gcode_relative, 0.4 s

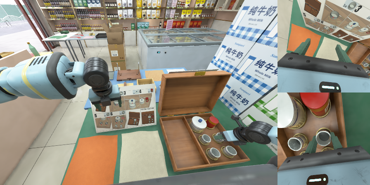R 349 -532 45, 29 0 -96, 0 -100 0, 44. L 463 102 279, 17 3 -98, 17 -99 0, 85. Base. Head -6 42. Camera 165 -8 631, 74 -7 -67, -10 -100 0

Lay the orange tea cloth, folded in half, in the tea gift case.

T1 G91 G1 X0.1 Y-0.2 Z0.8 A0.0 B0.3 C0.0 S58.3
T2 G91 G1 X-0.6 Y1.0 Z-1.0 A0.0 B0.0 C0.2 S84.9
